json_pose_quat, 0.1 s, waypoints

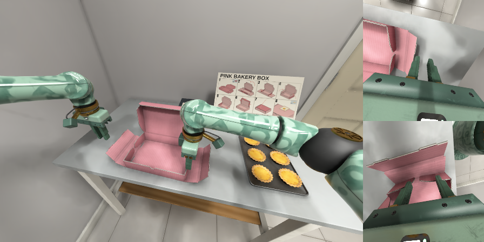R 483 41 58, -1 1 -100, -100 7 1, 60. L 483 405 109, 0 0 -100, 4 100 0, 20. Base. Head 12 37. Camera 197 17 458, 78 16 -61, 20 -98 0
{"right": {"position": [0.483, 0.041, 0.058], "rotation": [0.000, 0.680, -0.733, -0.008], "gripper": 0.060}, "left": {"position": [0.483, 0.405, 0.109], "rotation": [0.000, 0.018, 1.000, -0.002], "gripper": 0.020}, "base": [0.000, 0.000, 0.000], "head": [0.205, 0.651]}

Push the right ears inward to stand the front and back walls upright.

{"right": {"position": [0.483, 0.041, 0.046], "rotation": [0.002, 0.681, -0.732, -0.005], "gripper": 0.062}, "left": {"position": [0.495, 0.404, 0.064], "rotation": [0.001, 0.019, 1.000, -0.008]}, "base": [0.000, 0.000, 0.001], "head": [0.214, 0.651]}
